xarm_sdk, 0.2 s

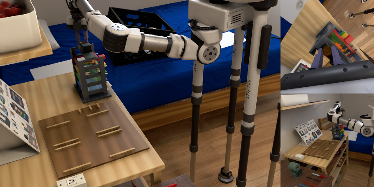R 536 -488 240, 0 1 -100, -70 72 0, 25. Base. Camera 1178 928 878, -47 -71 -52, -81 58 -5
arm.set_servo_cartesian([536.4, -487.6, 239.9, 179.8, 0.4, -135.9])
arm.set_gripper_position(196)
base.move(0.0, 0.0, 0.0)

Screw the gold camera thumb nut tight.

arm.set_servo_cartesian([536.2, -488.4, 239.9, 179.8, -0.2, -164.8])
arm.set_gripper_position(134)
base.move(-0.1, 0.1, 0.0)
